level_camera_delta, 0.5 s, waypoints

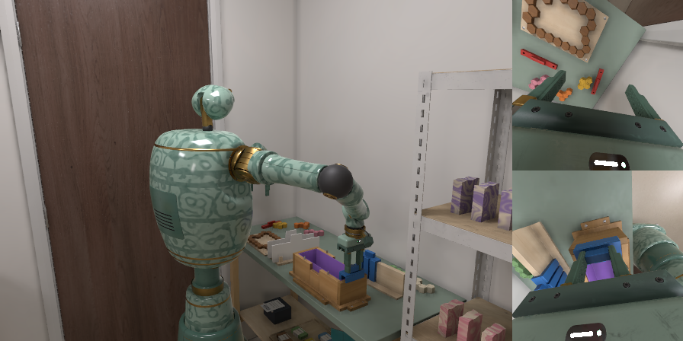R 321 610 1195, -1 100 1, -88 0 -48, 39. L 4 520 1879, 0 100 0, -68 0 73, 110. Base. Camera 747, 0 21 98, 100 2 0

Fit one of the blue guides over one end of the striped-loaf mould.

R500518499500500500491 L500500500 B500500500
